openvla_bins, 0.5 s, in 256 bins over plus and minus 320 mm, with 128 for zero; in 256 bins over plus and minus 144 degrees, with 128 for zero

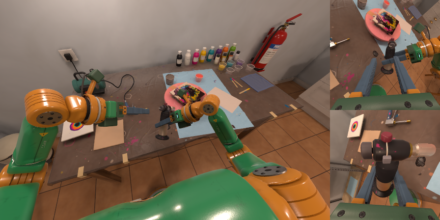R -14 65 498, -67 35 66, 71 1 71, 37. L -85 6 394, 55 4 84, 84 -6 -55, 41. Camera 585, 0 -61 -79

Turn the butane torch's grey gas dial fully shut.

118 128 124 125 127 128 87 132 128 133 127 127 128 131
